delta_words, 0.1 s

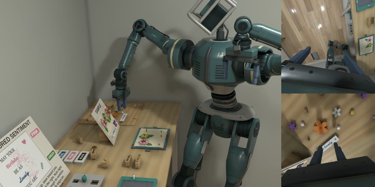R -140 718 1838, -1 100 1, 61 0 79, 37. L 373 382 1243, 0 100 0, -76 0 65, 110. Base. Camera 790, -1 33 95, 100 4 0

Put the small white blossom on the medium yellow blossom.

R left 23 away 50 cw 3 L right 0 B500500500
